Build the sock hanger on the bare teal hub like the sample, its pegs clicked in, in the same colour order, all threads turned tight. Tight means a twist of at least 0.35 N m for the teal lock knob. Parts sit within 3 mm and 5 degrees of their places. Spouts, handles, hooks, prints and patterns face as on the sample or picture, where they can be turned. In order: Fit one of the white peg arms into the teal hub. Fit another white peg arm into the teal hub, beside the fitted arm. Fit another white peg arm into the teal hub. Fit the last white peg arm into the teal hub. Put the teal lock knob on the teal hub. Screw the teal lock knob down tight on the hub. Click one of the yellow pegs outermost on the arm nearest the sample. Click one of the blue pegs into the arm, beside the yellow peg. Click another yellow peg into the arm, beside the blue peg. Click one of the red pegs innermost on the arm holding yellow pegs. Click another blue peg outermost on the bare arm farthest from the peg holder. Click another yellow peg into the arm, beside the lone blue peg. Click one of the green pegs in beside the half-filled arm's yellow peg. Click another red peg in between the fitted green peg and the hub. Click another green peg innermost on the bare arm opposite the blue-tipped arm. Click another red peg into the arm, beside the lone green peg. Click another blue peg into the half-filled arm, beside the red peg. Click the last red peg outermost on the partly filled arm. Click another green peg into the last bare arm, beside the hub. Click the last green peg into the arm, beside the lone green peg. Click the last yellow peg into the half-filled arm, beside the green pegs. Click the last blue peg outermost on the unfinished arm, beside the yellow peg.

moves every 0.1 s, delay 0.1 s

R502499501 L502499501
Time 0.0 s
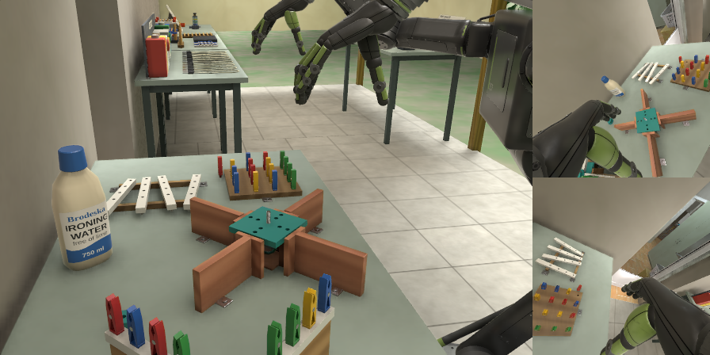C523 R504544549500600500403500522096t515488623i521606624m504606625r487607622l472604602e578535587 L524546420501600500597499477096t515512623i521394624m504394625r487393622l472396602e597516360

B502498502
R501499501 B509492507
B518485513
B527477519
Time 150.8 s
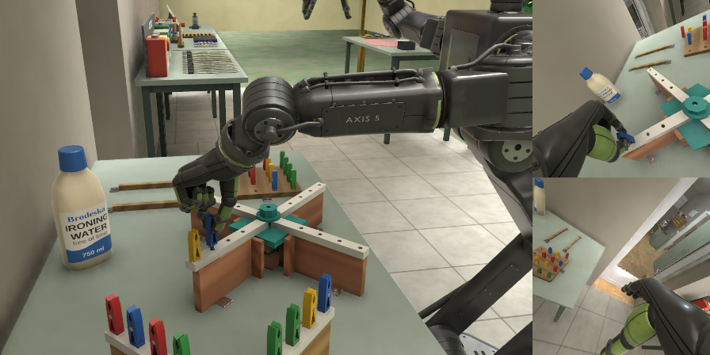C523 R541527604500600500400500502096t515488623i521606624m504606625r487607622l472604602e603533640 L474590404496600503582505443000t515464624i516444625m507455562r490458556l478458551e569537387

L502504500
hold
hold
L502506499
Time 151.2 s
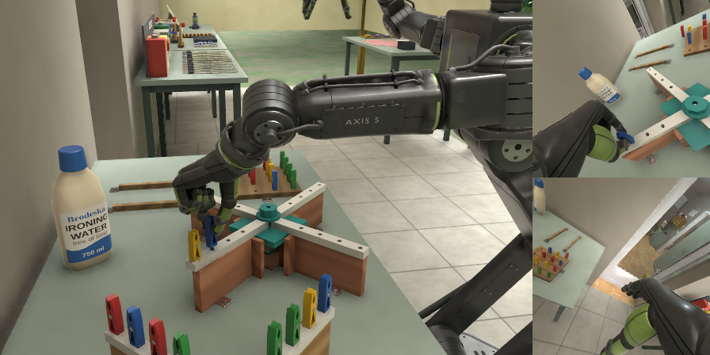C523 R541527605500600500400500502096t515488623i521606624m504606625r487607622l472604602e603533640 L474591404496600503582505443000t515464624i516444625m507455562r490458556l478458551e569537387

L502509499
L502511498
L502512497
L502512497
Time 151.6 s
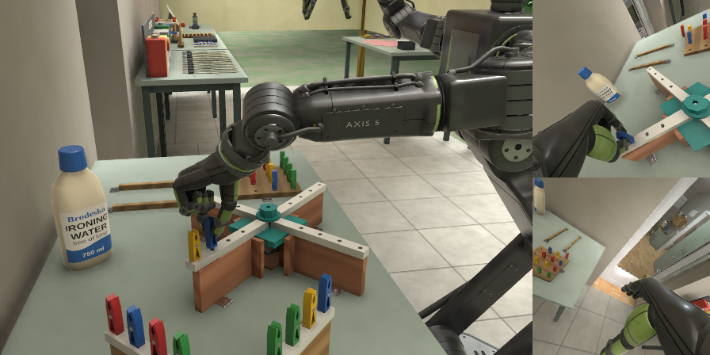C523 R541527605500600500400500502096t515488623i521606624m504606625r487607622l472604602e603533640 L474592404495600503582506443000t515463623i516443625m507455562r490458556l478458551e569538388

hold
Lt503486495r500499500
hold
Li503517493
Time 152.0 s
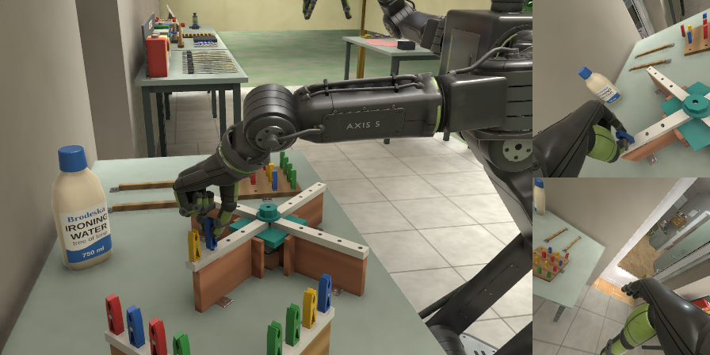C523 R541527605500600500400500502096t515488623i521606624m504606625r487607622l472604602e603533640 L474592404495600503582506443000t515463623i516443625m507455562r490457556l478458551e568538388

L503513497
L504515497t502485495i503518493
Lt502484494i503517493
hold
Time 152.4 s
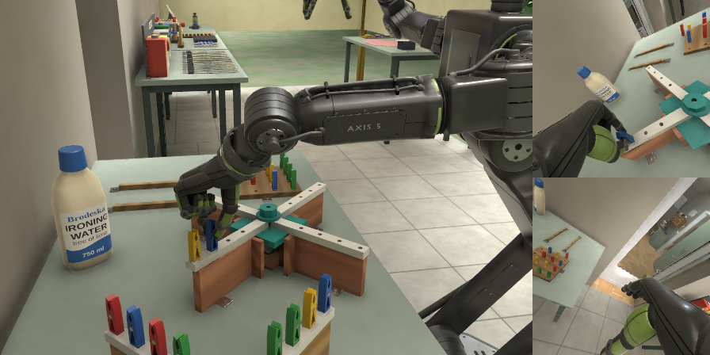C523 R541527605500600500400500502096t515488623i521606624m504606625r487607622l472604602e603533640 L474593404495600503582506443000t515463623i516444625m507455562r490457556l478458551e569539387

hold
L502504499t501488496i502513495
L502498500t501496499i501505499
L502496500t500501500i500499500
L502492500t500503500i499497500
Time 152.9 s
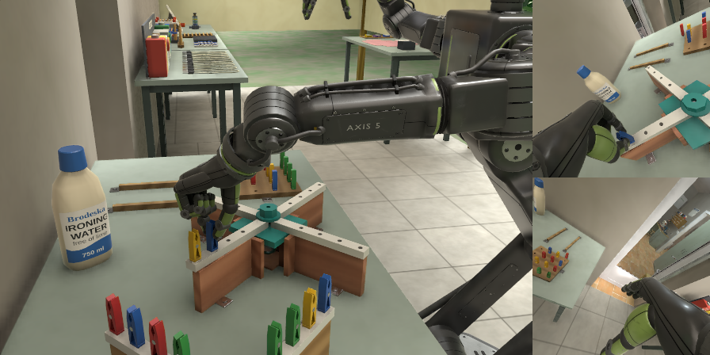C523 R541527604500600500400500502096t515488623i521606624m504606625r487607622l472604602e603533640 L474592404496600503582505443001t515464624i516443626m507455562r490457556l478458551e569538387

L503478503t500504500i499495500
L504465511500499501500e504484498
L508474531500496500500i499496500m500500502r500501502l500501501e506482497
L511491551500492499500t500502501i500498500m500500504l501502503
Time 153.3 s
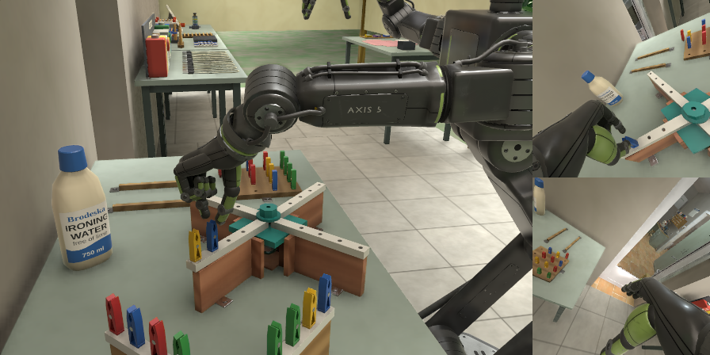C523 R541527604500600500400500502096t515488623i521606624m504606625r487607622l472604602e603533640 L475583407496600503583505444007t515468624i515438626m507455562r490457556l478458551e571533386

L513503561500489499500i500498500m500501508r500502506l500501503
L513508562500486500500t500502500m500501504r500501504l501501505
L513510562500485500500m500503505
L514510562500485499500m500501504r500500502l500500503e482486515
